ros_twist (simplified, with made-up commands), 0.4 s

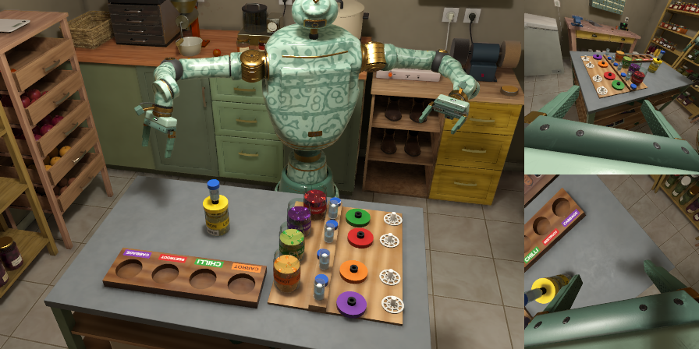R 409 -611 251, 25 -28 -93, -73 -69 1, 110. L 433 375 266, 61 -72 -34, -76 -65 1, 110. Base. Camera 1849 -376 1125, -81 7 -58, 11 99 -3

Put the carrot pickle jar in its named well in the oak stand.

right_twist: {linear: {x: 0.000, y: 0.000, z: 0.000}, angular: {x: 0.00, y: 0.00, z: 0.00}}
right_gripper: {position: 0.110}
left_twist: {linear: {x: 0.000, y: 0.000, z: 0.000}, angular: {x: 0.00, y: 0.00, z: 0.00}}
left_gripper: {position: 0.110}
cmd_vel: {linear: {x: 0.002, y: -0.034}, angular: {z: 0.158}}
